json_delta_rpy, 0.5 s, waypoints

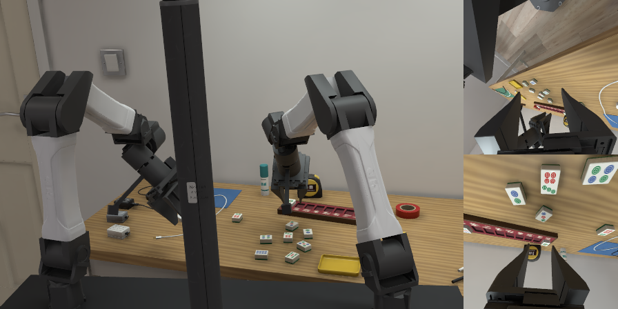R 523 -107 78, 64 -5 -76, 8 100 0, 41. L 329 142 114, 5 -66 -75, 68 57 -46, 75. Camera -769 -184 634, 94 16 -31, 15 -99 -6

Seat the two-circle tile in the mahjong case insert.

{"right": {"position": {"x": -69.0, "y": -41.9, "z": -28.1}, "rotation": {"roll": 0.1, "pitch": 3.3, "yaw": 10.8}}, "left": {"position": {"x": 0.1, "y": -0.1, "z": 0.0}}}
